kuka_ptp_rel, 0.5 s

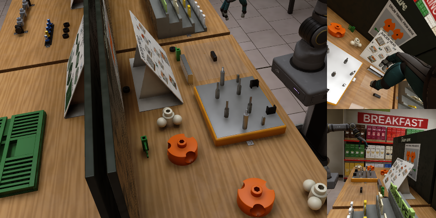R joints 0 -15 -2 98 -8 64 16, 423 -25 345, -5 3 -100, 96 -28 -6, 46, tips 13 10 105, 18 69 106, 3 69 105. Torso joints 505. Base. Camera 967 1033 949, -16 -72 -67, -96 28 -8

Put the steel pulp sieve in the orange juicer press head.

PTP_REL {A1 8.47, A2 -1.93, A3 1.03, A4 8.05, A5 -6.10, A6 3.35, A7 23.00}
GRIP(26.8)
SET_thumb({thumb_x 0.0, thumb_y 2.7, thumb_z -0.2})
SET_index({index_x 0.0, index_y -3.6, index_z 0.0})
SET_middle({middle_x 0.0, middle_y -1.5, middle_z -0.1})
